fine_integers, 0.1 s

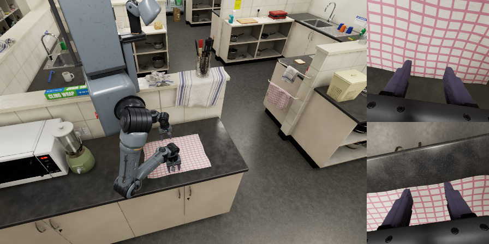R 232 -130 996, 1 0 -100, -97 23 -1, 56. L 300 156 997, 1 0 -100, -97 23 -1, 57. Base. Camera -54 -835 2139, 33 65 -68, 89 -46 0
23215,-13019,99596,-19484,24519,-83,5639,29956,15647,99684,-19444,24544,-63,5652,0,0,0

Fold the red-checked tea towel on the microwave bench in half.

23775,-13289,99698,-19564,24601,74,5639,30504,15285,99765,-19515,24608,27,5652,-4,-4,1
